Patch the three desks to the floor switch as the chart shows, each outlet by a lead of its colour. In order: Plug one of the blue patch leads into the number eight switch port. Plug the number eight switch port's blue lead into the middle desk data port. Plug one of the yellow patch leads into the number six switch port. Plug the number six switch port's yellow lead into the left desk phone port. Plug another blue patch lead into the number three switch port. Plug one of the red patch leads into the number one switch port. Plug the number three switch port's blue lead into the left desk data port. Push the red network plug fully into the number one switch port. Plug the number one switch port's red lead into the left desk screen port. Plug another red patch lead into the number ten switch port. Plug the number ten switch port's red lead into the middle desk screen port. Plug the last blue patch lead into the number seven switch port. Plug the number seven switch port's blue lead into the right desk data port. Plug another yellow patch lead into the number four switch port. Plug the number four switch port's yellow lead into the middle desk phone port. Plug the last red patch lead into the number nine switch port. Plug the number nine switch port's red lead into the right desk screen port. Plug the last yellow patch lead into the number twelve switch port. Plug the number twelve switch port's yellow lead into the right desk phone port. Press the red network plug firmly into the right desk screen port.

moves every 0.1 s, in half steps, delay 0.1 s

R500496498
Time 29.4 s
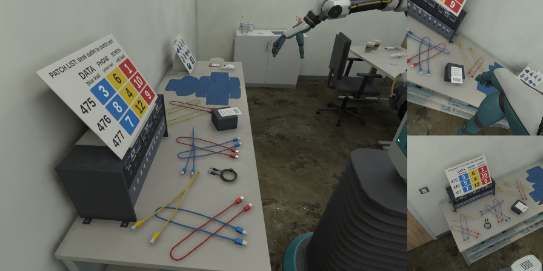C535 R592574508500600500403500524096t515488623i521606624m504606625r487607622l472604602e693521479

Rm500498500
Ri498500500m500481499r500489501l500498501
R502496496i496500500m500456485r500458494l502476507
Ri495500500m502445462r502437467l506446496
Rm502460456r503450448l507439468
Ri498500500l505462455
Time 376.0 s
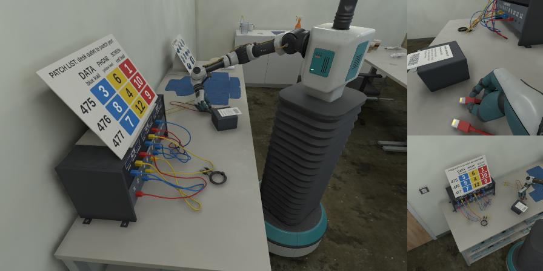C535 R507665545559576474460499408001t514535624i518558625m506543570r490540562l479539556e557597596

R464438452502524500500m500500497r500500497l500500498
R452446440502534500500m500500497l500501498
R447458436502538498500t501511497i502490497m500500497r500501498l500501498
R447472436502540498500t501513496i502487496m500500497
R450478438502540500500t501516495i502485495m500501498r499501498l500501499
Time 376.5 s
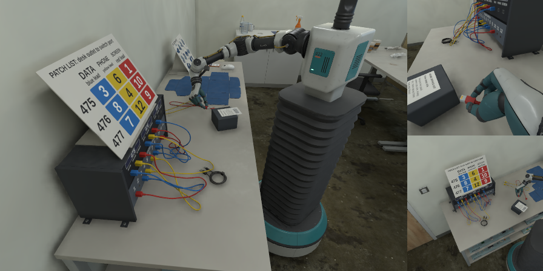C535 R498652534553577463442501419002t517534624i516558625m507544565r491540558l479540553e555587598

R452484442502538502500t502518494i503482493m500501498r499501499l500501499
R455486447502538502500t502520493i504480492m500501499
R457486451502538500500t502522491i504478490r500502499l500501499
R462486455500538500500t502522491i503476489
R466488458500538502500
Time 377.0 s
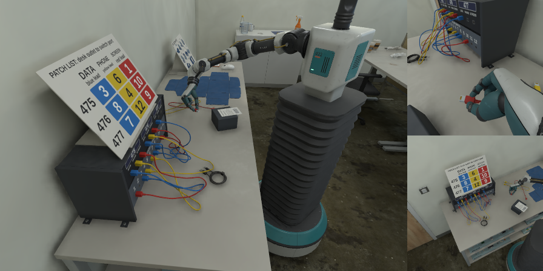C535 R485648520539577449418503442001t517535624i519558626m507545563r490542557l478541551e555594595

R469488466500536502500
R472486469500536500500
R476486473498536500500t503519493i503480492
R479484477498536502500t503522492i504478491
R483484478500536502500t503520493i504480492
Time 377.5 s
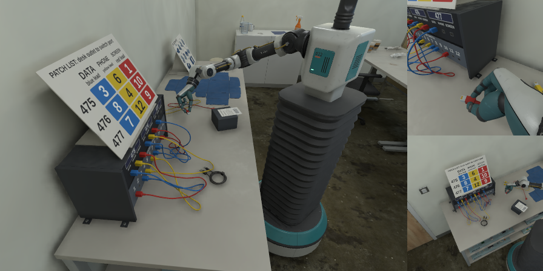C535 R476646511521577440404503471001t516535624i516558625m507545563r490543556l478542551e558605591

R485482480500538502500t502517494i503482493
R490484483500540500500t502509497i501489496r500501499
R492484485500540500500
R496482486500538502500t502512496i502487495
R499482490500538502500t501512496i502488496
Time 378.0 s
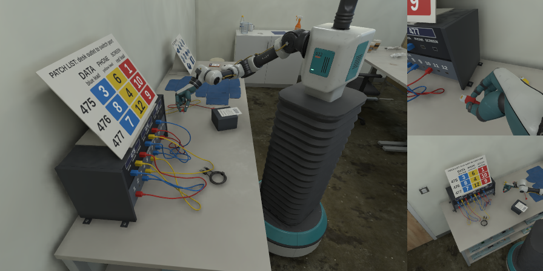C535 R471642506499577436400502504002t517535624i516558626m507545563r490543556l478542551e562617584

R501480492500538502500t501510497i502490497
R505482493500538502500t501513496i502487496
R507480493500538502500t501515495i502484494
R510480497500538500500t501517494i503482493
R510480497500538500500t502520493i504480492
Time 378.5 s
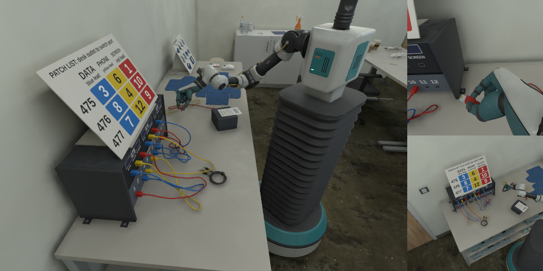C535 R470638505477577440407501537002t517535624i516558626m507545563r490544555l478542550e566629571

R514480498500538500500t502522491i504478490
R516480498500538502500t502523491i503476489
R516478498500538500500
R518478496500538500500
R518478496502538500500
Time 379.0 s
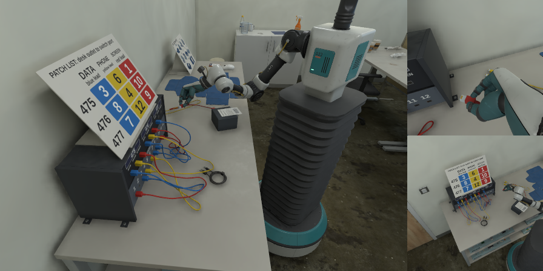C535 R473633505458576451425501566001t517535624i516558625m507545563r490544555l478542550e569638551

R520482497502536500500
R518484498502532498500
R516486496500526498500
R512488496500518500500t503519493i504480492
R510492497500512500500t502512496i502487495
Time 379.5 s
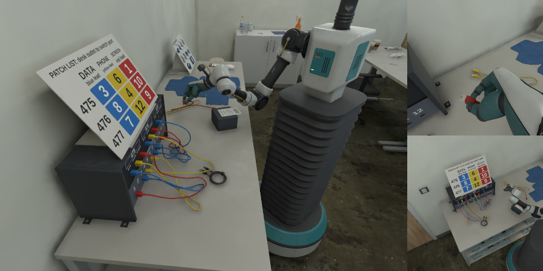C535 R476629505446577465447502585001t517535624i516558625m507545563r490544555l478542550e571641532

Rt501510497i501489496
hold
Rt501510497i501489496
hold
hold
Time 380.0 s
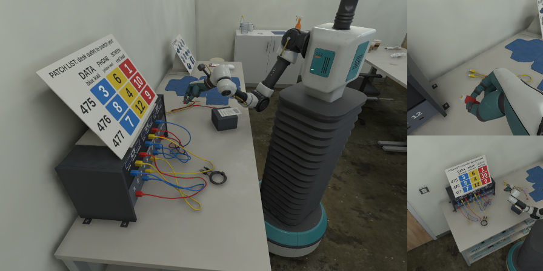C535 R477629505445577468452502588002t517535624i516558626m507545563r490544555l478542550e572641529

hold
B504505498
B510513495
B518522492
R502496488 B525531489
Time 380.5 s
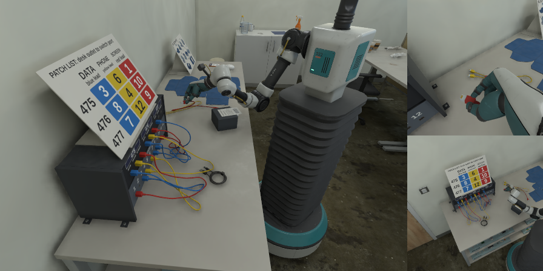C535 R477629504444577468452502588002t517535624i516559625m507545563r490544555l478542550e572641526

R501498490502500500500 B531539487
R499498492 B535544485
B539548483
B541550481
B542552481
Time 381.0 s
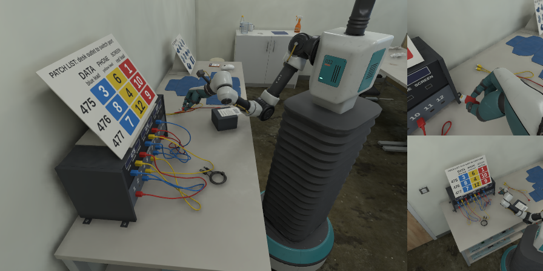C535 R477628484443577472457501590002t517535624i516559625m507545563r490544555l478542550e573641503

B541551482
B538547483
B535543485
B530537487
B524530489
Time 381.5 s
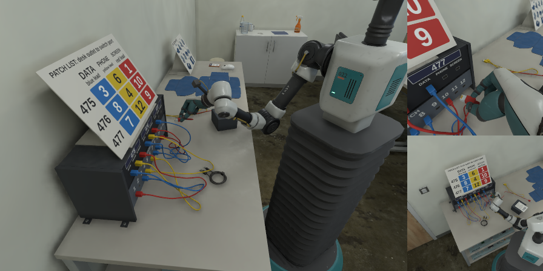C535 R475629461441577476463501593002t517535624i516559625m507545563r490544555l478542550e572641474

B518522492
Rt499511496i502488496 B510512496
hold
hold
hold
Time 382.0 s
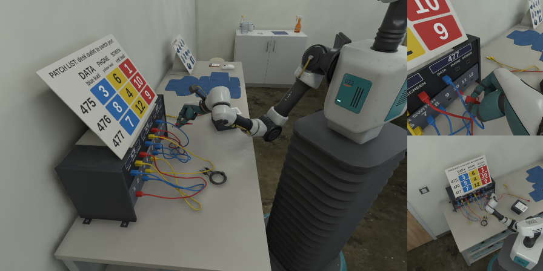C535 R474629452441577477465501594002t516535624i516559625m507545563r490544555l478542550e571641463

hold
hold
hold
hold
hold
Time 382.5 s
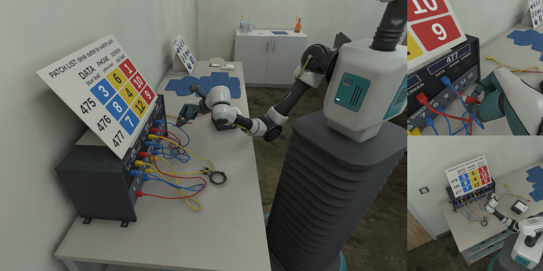C535 R474629452441577477465501594002t515535624i516559625m507545563r490544555l478542550e571641462

hold
hold
hold
R506500492500508500500
R511504487500518500500
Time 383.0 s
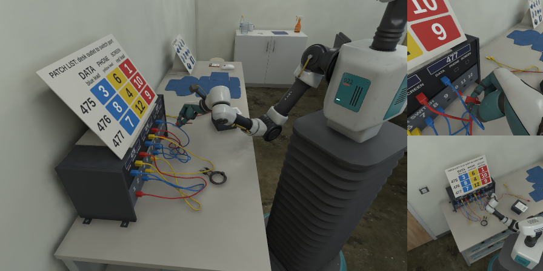C535 R474629453441577477465501594002t515535624i516559625m507545563r490544555l478542550e571641463

R519510478500528500500
R526516474502534499500
R534528472502536499500
R534536472501538502500
R514552477501534504500
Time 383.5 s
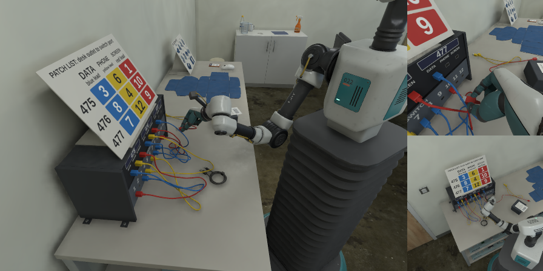C535 R479633448437578492488501599002t515535624i516559625m507545563r490544555l478542550e574640449

R489566484501528502500
R453564497
R426548504500504500500
R421528506t501512497i502487496
R435510504t501514496i502485495
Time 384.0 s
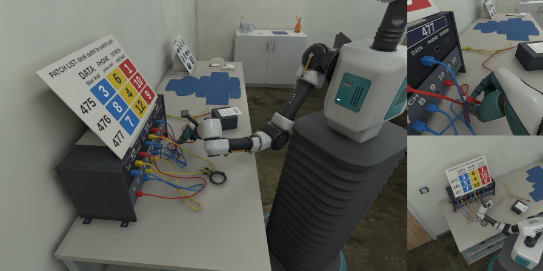C535 R472648446436576505508500600002t515535624i516559625m507545563r490544555l478542550e571638445

R453498503t501512496i502487495
R470496502t501511497i502488496
R486496502
hold
hold
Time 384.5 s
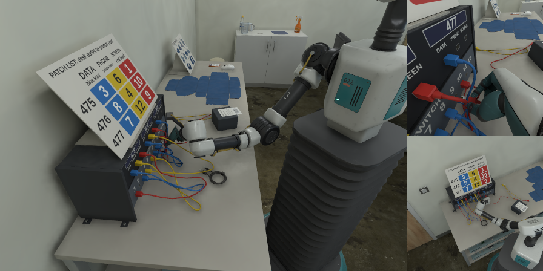C535 R460650447436577505508500600002t514535624i516559626m507545563r490544555l478542550e562632445

hold
R496494499499504498500
R487490499497508497500
R485490498497512497500
R489494499497512497500
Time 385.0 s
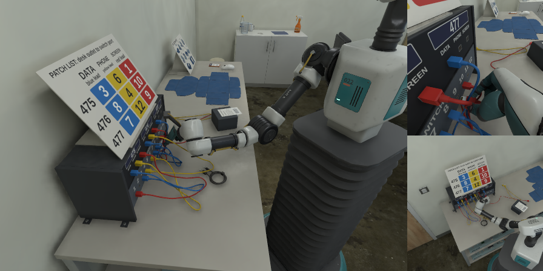C535 R458649447437578506511501599002t514535624i516559626m507545563r490544555l478542550e560631444

R494496500
R494496500
R494498500
R494496500
Rt502512496i502486495
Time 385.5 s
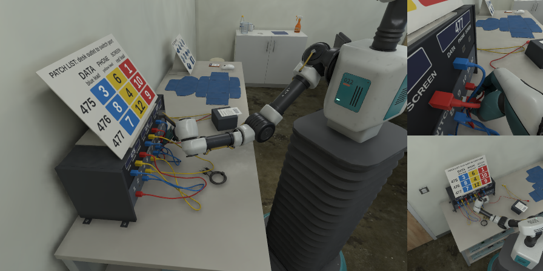C535 R456649447439578508515502599002t514535624i516559626m507545563r490544555l478542550e556627442

Rt503514495i503484494
Rt503517494i503481493
Rt504519493i504479492
Rt504521492i504477490
R495498497498502501500t505531486i506467483r500500501
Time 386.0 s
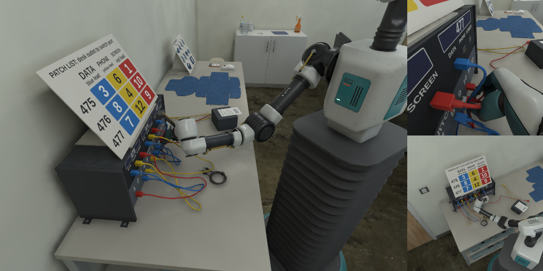C535 R456649447439579508515502599001t513537624i517559626m507545563r490544555l478542550e556627442

R486498496498506501500t506532484i504464480
R479498493500508500500t506532484
R475500493500508500500t508532484i506463480
R475502493500506500500r500500499
R476502494t509532484
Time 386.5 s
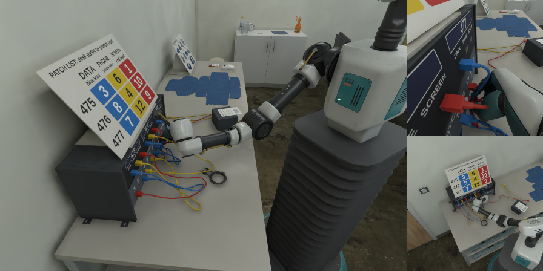C535 R453649447440579511522502598000t510539623i516560626m507545563r490543556l478542551e552622441

R476502496
R474502497
R474502497501500502500
R476500496
R482500497500498500500
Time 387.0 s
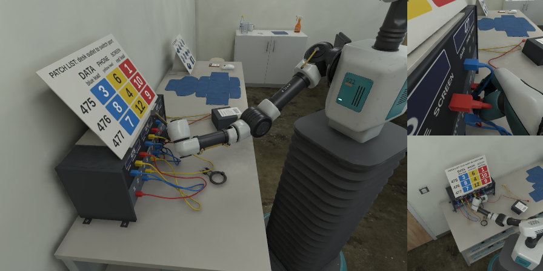C535 R452648447440579513523502597000t505542621i515561627m507545563r490543556l478542550e549619439

R489500499500494500500i508460479
R492502500
R492500500
R492500500500496500500
hold
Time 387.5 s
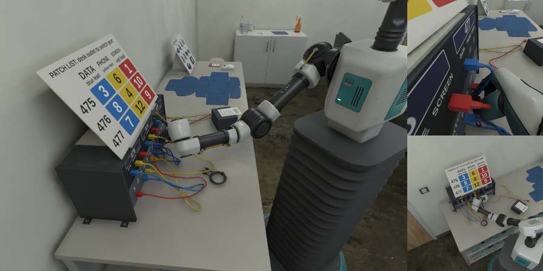C535 R452648447439579511522502598000t505542621i515561627m507545563r490543556l478542550e550620440

hold
R496498499500500500500t513529486
R504498499t512520492i506470486m500500502r500499502l500499501
R514500498502492501500t510501500i502489496m500499504r500497506l501499503
R525502499505484503500t509492502i500500498m500499509r500498509l501498508
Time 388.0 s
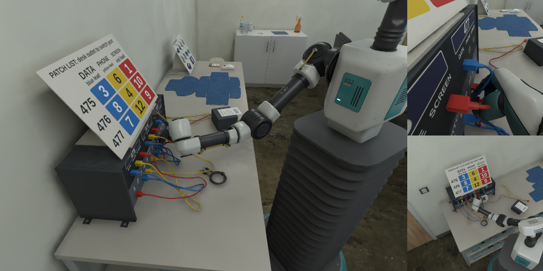C535 R452648447439579510521503598000t507540622i515561626m507545564r490543557l478541551e551621440

R535504500505480505500t508491502i500503499m500499506r500498507l500498505
R537502500504482505500t505492502r500500504l500499502
R527498499503490503500t503493502i499502500m500500502r500500502l500500502
Ri499500500
Rm499500502
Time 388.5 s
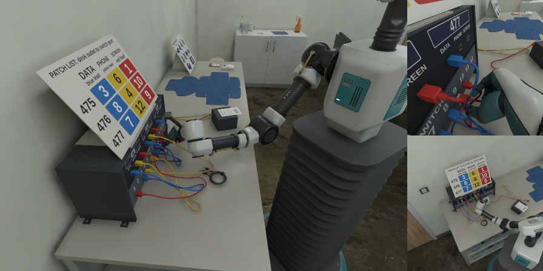C535 R459649447436577505508500600009t516529625i515564625m507543572r490540566l478539558e561632445

Rt500506500i501496500m499500502l500500501
Rt499508499i501495500
Rt499508499
Rt499506499i500495500m500500501
R502498499t499505500i500495500
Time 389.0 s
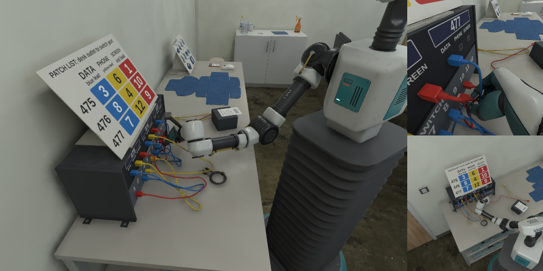C535 R459650447436577505508500600001t515536624i516560626m506543574r490541566l478539559e561631444

Ri499500500
Rt500504500i500502500
Rt501509497i502489497m500500499r500500499
Rt502518493i504479493m500500497r500500497l501500498
Rt503524488i505472487
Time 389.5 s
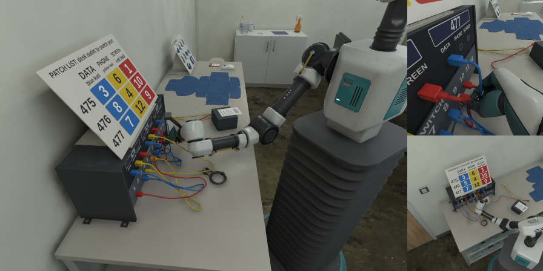C535 R459650447436577505508500600000t515540624i516557626m506543574r490541565l478539559e561631445

Rt503525489i504472487m500500497r500500497l501501497
Rm500500497r500500497
R502498499500498500500m500500497l500500498
Rm500500497r500500497l500500498
Rm500500497l500500498
